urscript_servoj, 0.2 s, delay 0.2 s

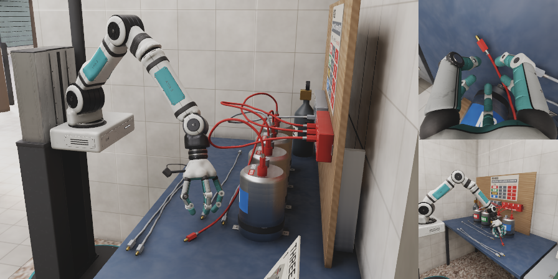R joints 24 38 100 -34 28 -49, 602 -316 78, 17 -36 -92, 62 76 -19, 53, tips 0 -35 147, 32 -11 147, 20 28 147, -20 27 147, -33 -11 147. Torso joints 605. Base. Camera 868 -1380 635, -21 93 -29, 97 23 0
servoj([0.4259, 0.6676, 1.7461, -0.5907, 0.4807, -0.8574])
rq_move(169)
set_thumb([0.000, -0.035, 0.147])
set_index([0.032, -0.011, 0.147])
set_middle([0.020, 0.028, 0.147])
set_ring([-0.020, 0.027, 0.147])
set_little([-0.033, -0.011, 0.147])
set_torso([0.605])
set_base([0.000, 0.000, 0.0000])

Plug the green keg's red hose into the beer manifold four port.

servoj([0.5272, 0.7535, 1.5836, -0.1957, 0.6084, -1.4858])
set_middle([0.021, 0.029, 0.147])
set_ring([-0.020, 0.028, 0.147])
